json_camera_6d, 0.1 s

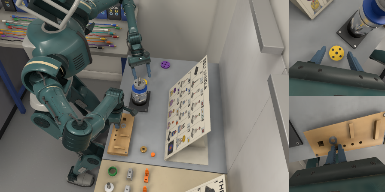R -125 134 1291, -2 65 76, -12 75 -65, 9. L -10 -103 1483, 19 92 36, -92 29 -26, 68. Base. Camera 1103, 1 -65 -76
{"right": {"position": [-0.125, 0.134, 1.291], "rotation": [0.992, 0.106, -0.066, -0.123, 0.750, -0.649], "gripper": 0.009}, "left": {"position": [-0.010, -0.103, 1.483], "rotation": [0.339, 0.282, -0.898, -0.922, 0.288, -0.258], "gripper": 0.068}, "base": [0.000, 0.000, 0.000]}

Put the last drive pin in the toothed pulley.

{"right": {"position": [-0.125, 0.134, 1.291], "rotation": [0.992, 0.106, -0.066, -0.123, 0.751, -0.649], "gripper": 0.000}, "left": {"position": [-0.010, -0.103, 1.483], "rotation": [0.339, 0.282, -0.897, -0.922, 0.288, -0.258], "gripper": 0.068}, "base": [0.000, 0.000, 0.000]}
